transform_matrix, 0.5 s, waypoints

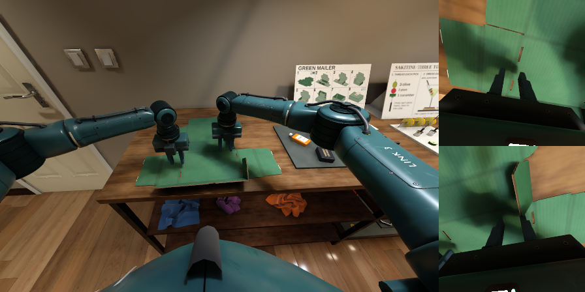R 572 -64 35, 1 0 -100, 2 -100 0, 34. L 511 131 39, 4 0 -100, 3 -100 0, 29. Base. Camera 113 -5 458, 75 -5 -66, -7 -100 0
right matrix: 1.000 0.024 0.009 0.572 0.024 -1.000 0.004 -0.064 0.009 -0.004 -1.000 0.035; gripper: 0.034
left matrix: 0.999 0.025 0.038 0.511 0.026 -1.000 0.000 0.131 0.038 0.001 -0.999 0.039; gripper: 0.029
base: 0.000 0.000 0.000

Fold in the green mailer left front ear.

right matrix: 1.000 0.023 0.004 0.548 0.023 -1.000 0.005 -0.047 0.004 -0.005 -1.000 0.030; gripper: 0.096
left matrix: 0.984 0.030 0.173 0.446 0.029 -1.000 0.005 0.216 0.173 0.000 -0.985 0.039; gripper: 0.000
